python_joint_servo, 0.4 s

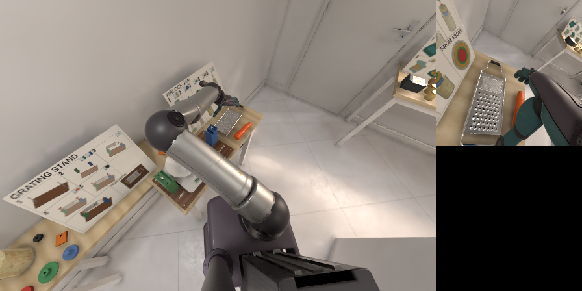R joints -54 59 -65 90 32 36 50, 635 49 168, 9 6 -99, 58 -81 1, 96, tips 15 -30 113, 21 123 113, 4 123 115, -13 124 111, -29 120 90. Torso joints 697. Base. Camera 11 148 778, 53 -6 -84, -10 -99 0
arm.servo_j([-0.945, 1.034, -1.130, 1.576, 0.553, 0.621, 0.879])
arm.gripper.move(0.096)
arm.move_thumb(0.015, -0.030, 0.113)
arm.move_index(0.021, 0.123, 0.113)
arm.move_middle(0.004, 0.123, 0.115)
arm.move_ring(-0.013, 0.124, 0.111)
arm.move_little(-0.029, 0.120, 0.090)
torso.move(0.697)
base.move(0.000, 0.000, 0.000)

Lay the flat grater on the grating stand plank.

arm.servo_j([-0.673, 0.861, -0.800, 1.604, 0.540, 0.332, 0.385])
arm.move_index(0.021, 0.123, 0.114)
arm.move_ring(-0.013, 0.124, 0.110)
arm.move_little(-0.028, 0.120, 0.090)
